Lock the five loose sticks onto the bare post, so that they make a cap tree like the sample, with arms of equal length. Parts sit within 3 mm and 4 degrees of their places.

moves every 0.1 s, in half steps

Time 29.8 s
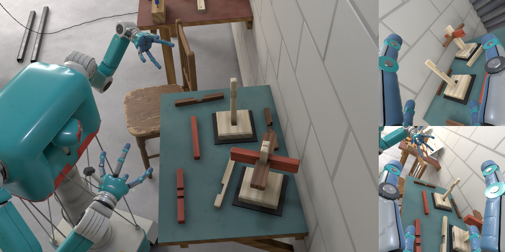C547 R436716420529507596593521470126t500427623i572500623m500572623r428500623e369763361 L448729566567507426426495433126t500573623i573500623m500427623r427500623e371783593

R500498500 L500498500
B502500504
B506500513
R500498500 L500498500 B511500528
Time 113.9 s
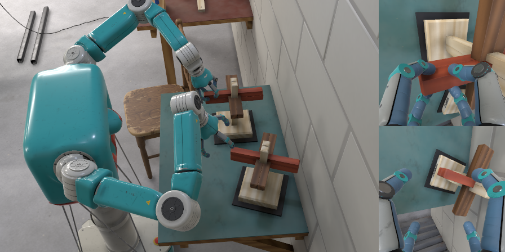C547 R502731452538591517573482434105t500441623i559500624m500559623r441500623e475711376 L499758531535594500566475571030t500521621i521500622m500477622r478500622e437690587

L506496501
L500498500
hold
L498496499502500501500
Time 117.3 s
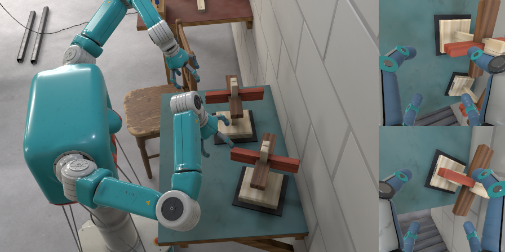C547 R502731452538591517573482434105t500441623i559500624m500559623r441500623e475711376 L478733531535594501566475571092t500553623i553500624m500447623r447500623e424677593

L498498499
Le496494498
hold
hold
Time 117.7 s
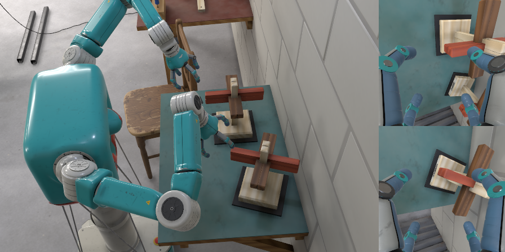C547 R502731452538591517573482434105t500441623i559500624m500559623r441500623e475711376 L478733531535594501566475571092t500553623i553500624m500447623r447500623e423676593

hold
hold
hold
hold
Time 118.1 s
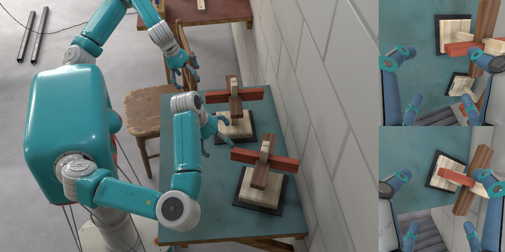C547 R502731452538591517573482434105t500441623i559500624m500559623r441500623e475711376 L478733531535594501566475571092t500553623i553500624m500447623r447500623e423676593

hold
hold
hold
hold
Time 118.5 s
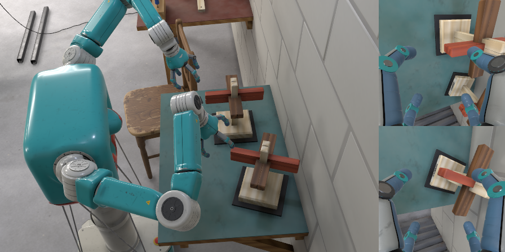C547 R502731452538591517573482434105t500441623i559500624m500559623r441500623e475711376 L478733531535594501566475571092t500553623i553500624m500447623r447500623e423676593

done
